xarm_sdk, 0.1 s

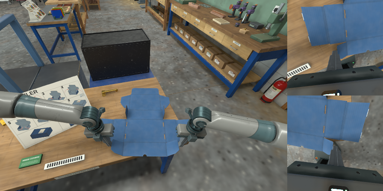R 449 -204 58, 0 13 -99, -1 -99 -13, 0. L 451 190 59, 0 -14 -99, 0 -99 14, 0. Base. Head 0 46. Camera 135 0 768, 69 0 -72, 0 -100 0
right.set_servo_cartesian([448.8, -204.3, 58.1, -172.4, 0.2, -0.5])
right.set_gripper_position(0)
left.set_servo_cartesian([450.9, 190.2, 59.4, 172.2, -0.1, -0.1])
left.set_gripper_position(0)
base.move(0.0, 0.0, 0.0)
head.move(0.1, 45.8)

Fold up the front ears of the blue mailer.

right.set_servo_cartesian([448.7, -191.4, 71.1, -167.8, -0.2, -0.5])
left.set_servo_cartesian([450.9, 177.0, 72.4, 167.7, 0.0, -0.1])
